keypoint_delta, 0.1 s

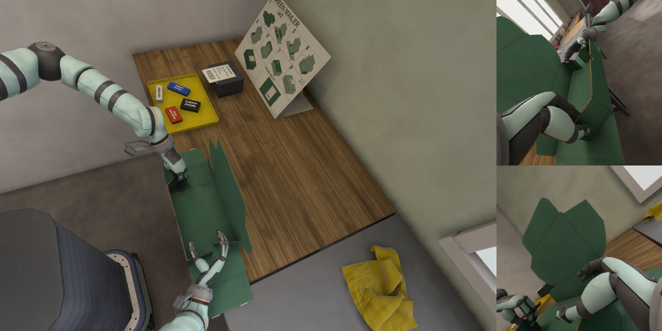R -17 706 184, -39 0 92, 92 -10 38, 60, tips 17 4 105, 18 77 106, 6 77 106. L -118 732 379, 0 100 0, -81 0 59, 0, tips 13 -33 104, 16 -43 104, 4 -42 105. Base. Camera 1557, 12 85 51, 99 -14 0

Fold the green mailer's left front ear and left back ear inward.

R500507499497497499505497502t495497499i500501499m498502499 L506501491502499503496499497t503476488i501514493m501509495 B500500500
